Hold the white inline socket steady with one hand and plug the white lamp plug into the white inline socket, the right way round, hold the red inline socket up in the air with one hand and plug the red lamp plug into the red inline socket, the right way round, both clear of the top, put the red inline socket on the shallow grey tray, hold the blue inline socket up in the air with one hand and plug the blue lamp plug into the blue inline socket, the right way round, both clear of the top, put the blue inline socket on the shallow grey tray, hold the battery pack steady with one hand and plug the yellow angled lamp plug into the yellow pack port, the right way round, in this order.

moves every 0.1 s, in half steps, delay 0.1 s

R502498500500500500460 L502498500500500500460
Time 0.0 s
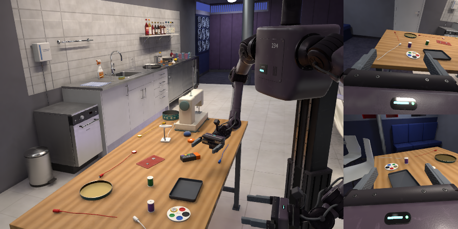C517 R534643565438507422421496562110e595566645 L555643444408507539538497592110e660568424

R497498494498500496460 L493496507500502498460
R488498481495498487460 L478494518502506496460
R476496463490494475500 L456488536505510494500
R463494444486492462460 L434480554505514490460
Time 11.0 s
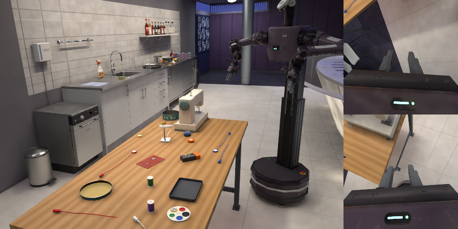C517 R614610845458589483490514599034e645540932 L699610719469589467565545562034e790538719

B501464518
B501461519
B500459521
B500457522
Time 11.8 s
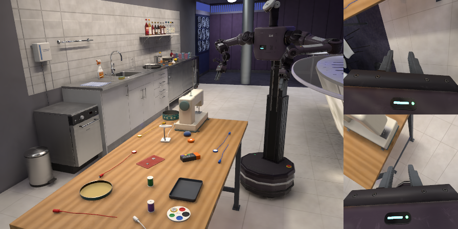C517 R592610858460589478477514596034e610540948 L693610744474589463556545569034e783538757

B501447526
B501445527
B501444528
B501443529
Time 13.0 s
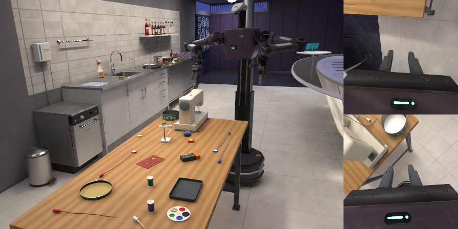C517 R541610875468589468451514586034e532540967 L668610794485589457535545582034e751538831

B502434533
B501434533
B501433534
B502433534
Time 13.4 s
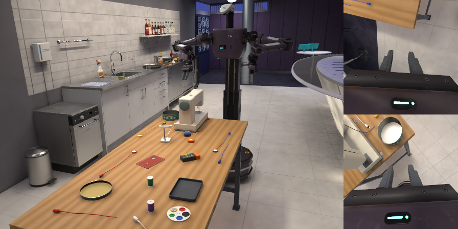C517 R520610877471589465443514581034e502540968 L656610810489589456526545585034e734538856

B502433534
B501433534
B501433533
B501433533
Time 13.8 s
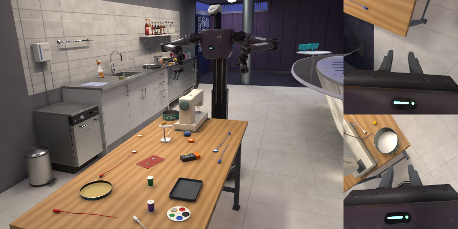C517 R500610878475589462434514574034e472540966 L642610825494589455517545588034e714538879

B502434534
B502435534
B501435533
B501435532
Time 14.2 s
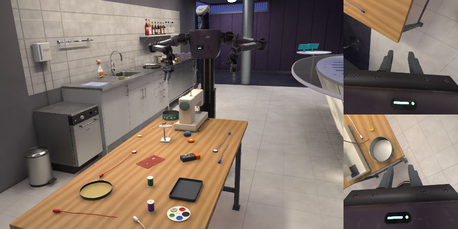C517 R479610876479589459427514567034e442540961 L626610839499589455507545589034e693538900

B502436532
B502437532
B501439531
B501440530
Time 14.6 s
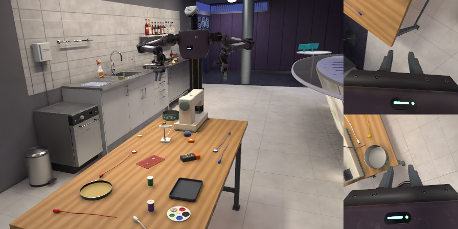C517 R460610872484589457421514559034e415540953 L609610850503589455498545589034e670538917

B501441530
B501441530
B501443529
B501445527
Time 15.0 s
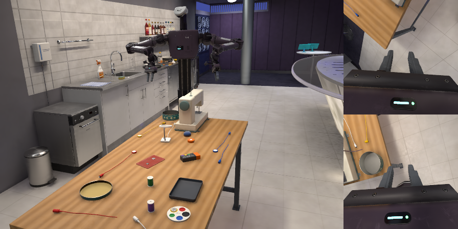C517 R442610867488589456415514551034e390540943 L594610859508589455490545589034e648538932

B501446527
B501448526
B500450525
B500452524
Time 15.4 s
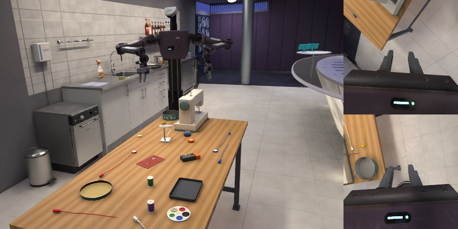C517 R427610861491589455411514544034e369540933 L578610866511589456483545587034e627538942

B501454524
B501456523
B500458521
B500460520
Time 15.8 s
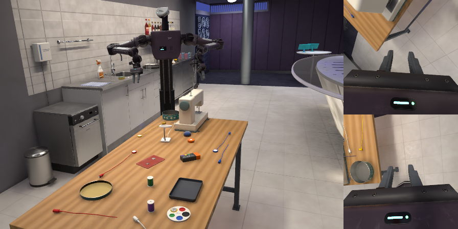C517 R414610855495589455408514538034e352540923 L565610871515589457476545586034e608538950

B501462519
B501464518
B500466517
B500469516
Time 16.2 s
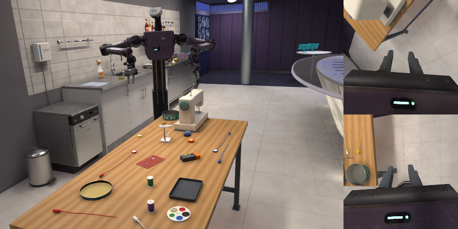C517 R404610849497589454406514532034e338540914 L554610874517589458471545584034e593538956

B500472514
B500474513
B500477512
B500480510
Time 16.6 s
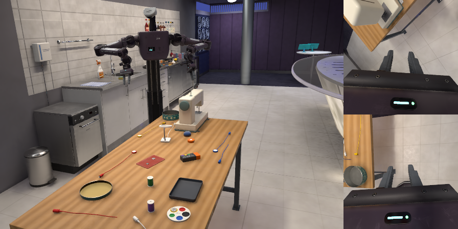C517 R397610845499589454405514528034e329540906 L545610876519589459468545583034e581538959

B500482509
B500484508
B500487506
B500490505
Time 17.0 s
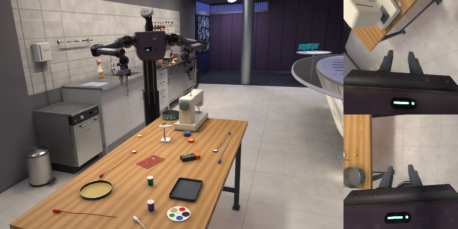C517 R393610842501589454404514526034e323540902 L540610877520589459466545582034e574538961

B500493504
B500496502
hold
B501497502
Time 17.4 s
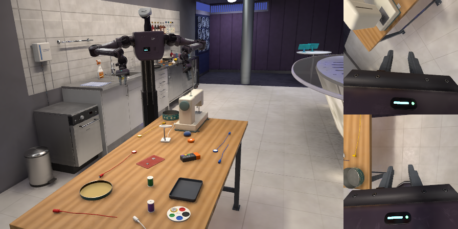C517 R391610841501589454404514525034e322540901 L538610877520589460465545582034e572538961

B503494504
B506489506
B510485507
B513480510
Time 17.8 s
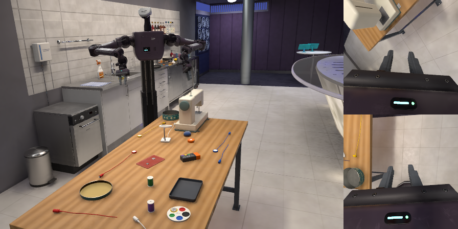C517 R391610838501589454404513523034e319540895 L537610876521589460464545581034e569538960

B515476513
B517472515
B520468517
B522465519
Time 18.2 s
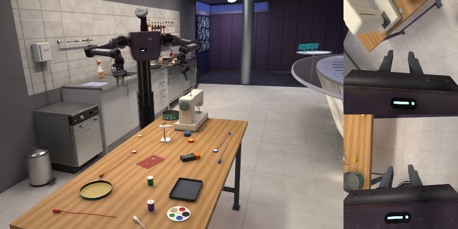C517 R386610826503589455403514519034e312540879 L531610870522589461460545580034e558538955

B524461521
B527457522
B529455524
B531452526
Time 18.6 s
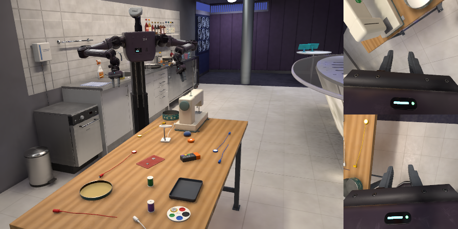C517 R380610807506589455402514513034e303540854 L522610861525589462455545577034e543538947

B532449528
B534447529
B535445529
B536443530
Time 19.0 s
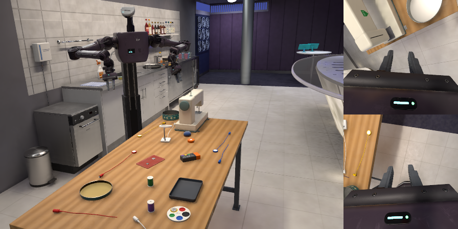C517 R375610782510589456401514504034e294540822 L512610848528589465448545573034e525538936

B537442531
B538441532
B539440532
B539439533
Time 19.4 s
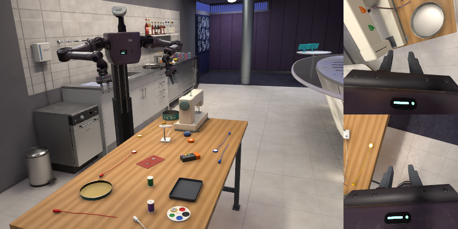C517 R372610753515589457401514494034e287540784 L501610833532589468442545567034e506538921

B539439533
B539440533
B539440532
B538441531
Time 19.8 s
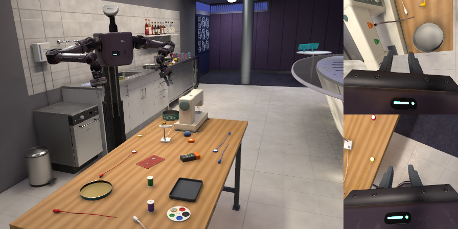C517 R371610723519589459402514484034e284540746 L492610815535589471435545561034e487538904

B537442531
B536444531
B535445529
B533447528
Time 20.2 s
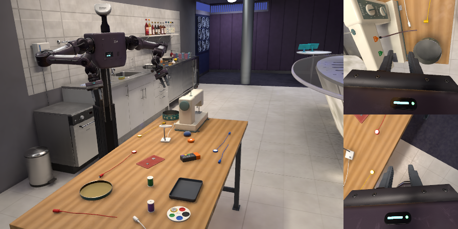C517 R374610695523589461404514475034e285540709 L485610798538589475429545554034e472538887

B531450527
B530453525
B528456524
B526459522
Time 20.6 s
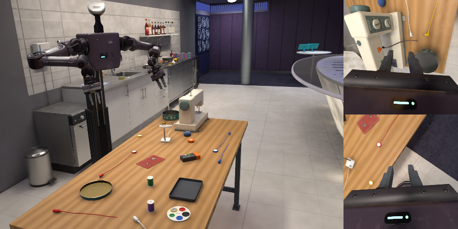C517 R378610671526589463407514467034e288540679 L480610783540589478425545549034e460538871

B524462520
B522466518
B519470516
B516474514
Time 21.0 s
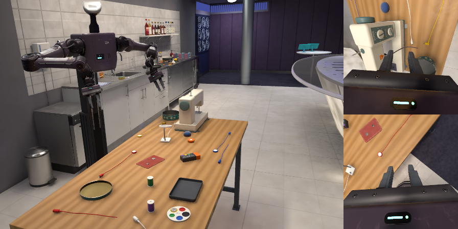C517 R383610654528589464409514461034e292540657 L478610772541589480422545544034e453538859

B513478512
B511482510
B508486507
B505491505
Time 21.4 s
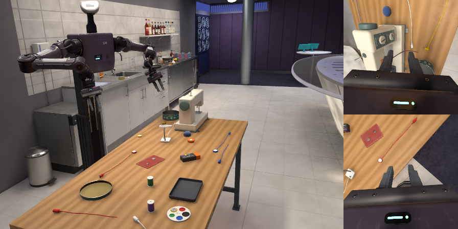C517 R386610644530589465410514458034e294540646 L476610765541589482421545541034e449538852

B503496502
hold
hold
hold
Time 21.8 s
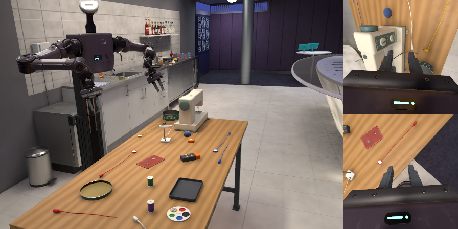C517 R386610643530589466410514458034e295540644 L476610764542589482421545541034e449538851

hold
hold
hold
R498502500 L498502502
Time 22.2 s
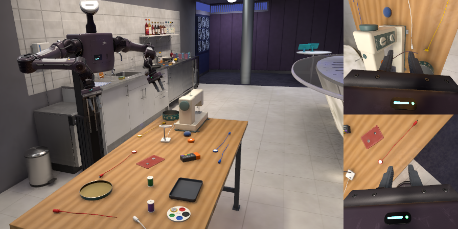C517 R386610643530589465410514458034e295540645 L476610764541589482421545541034e449538851

R498512502e502516500 L498512502e500516498
R498526504e502532500 L498526504e502532498
R498538502e502542500 L500538502e502542498
R498546500e502544500 L500546502e500544498
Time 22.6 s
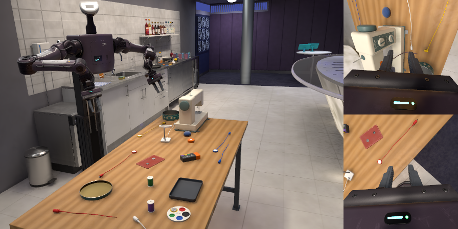C517 R386615643530589466410514458034e295545645 L476615765541589482421545541034e449543851

R498548500e502546500 L498548500e500546498
R498546502e502546500 L498546502e500546498
R498542502e502546500 L498540502e500546498
R498540502e502546500 L498540502e500544498
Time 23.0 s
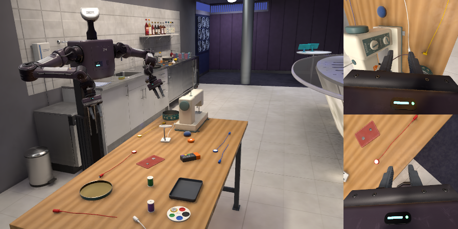C517 R386626643530589465410514458034e294555645 L476626764541589482421545541034e449553851

R498540504e502544500 L498540502e500544498
R498538502e502542500 L500538502e500542498
R498536500e502542500 L498536502e502542498
R498538500e502544500 L498536502e502544498
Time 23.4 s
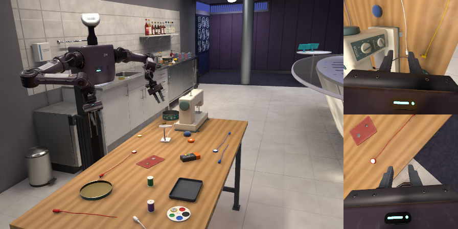C517 R386635643530589465410514458034e294564645 L477635765541589482421545541034e449562851

R498540502e502544500 L498540502e500544498
R498538502e502542500 L498540502e502542498
R498532502e502542498 L498534502e502542496
R498524502e504540498 L500524500e502540496
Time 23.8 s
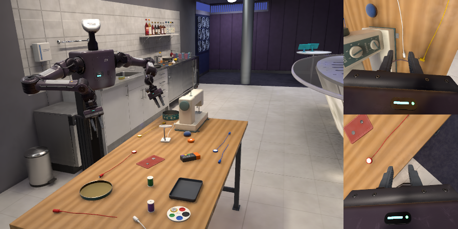C517 R386644643530589465410514458034e294573645 L476644765541589482421545541034e449571851

R498512500e504526498 L500512500e502524496
L498502502e502506500
R498500502 Le500502498
hold
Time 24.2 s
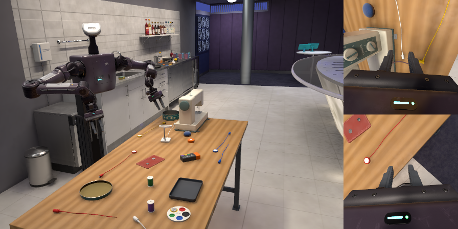C517 R386646643530589465410514458034e295576645 L477646765542589482421545541034e449574851

hold
L500502502502500500506
L506510505508498503500
L513520509514498505500
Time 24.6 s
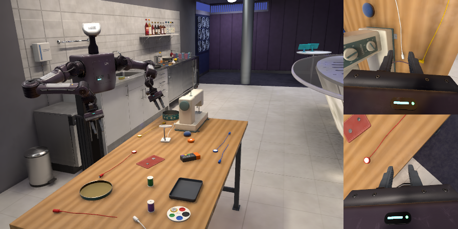C517 R386646643530589465410514458034e295576645 L477646765541590483420544541034e450576850

L521526512517498508500
L523530514521496508500e533516455
L521530514521496508500e541486452
L524530517523496508500e545470448
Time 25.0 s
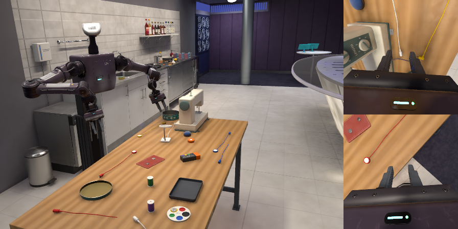C517 R386646643530589465410514458034e295576645 L481653767536593497417533545040e456579841

L530538519525496511500e546466438
L536544522527494511500e543472430
L536546524529494511500e538482421
L536546524529496513500e532488419
